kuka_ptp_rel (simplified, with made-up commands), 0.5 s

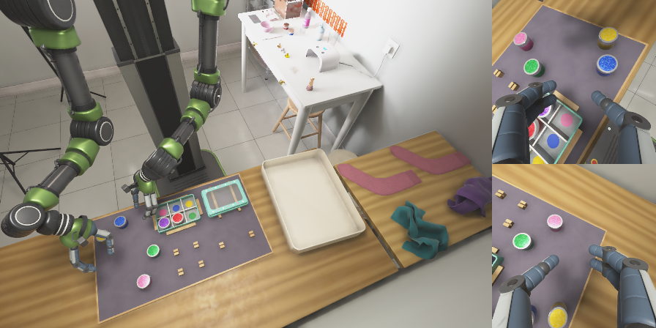R joints 33 9 95 43 -112 32, 548 -377 938, 56 9 -82, 40 -90 18, 45, tips 0 -31 145, 12 30 146, -12 31 146. L joints -46 10 86 39 -80 53, 418 -232 893, 39 -45 -81, -89 -41 -20, 52, tips 0 35 146, 12 -34 146, -12 -33 146. Torso joints 711. Base. Camera 894 -72 1751, -48 27 -84, 45 89 3

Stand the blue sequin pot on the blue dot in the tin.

R: PTP_REL {A1 2.62, A2 3.29, A3 -4.25, A4 -0.72, A5 1.61, A6 -0.65}
L: PTP_REL {A1 -5.32, A2 7.49, A3 -14.06, A4 3.58, A5 8.21, A6 -3.50}
L: GRIP(52.3)
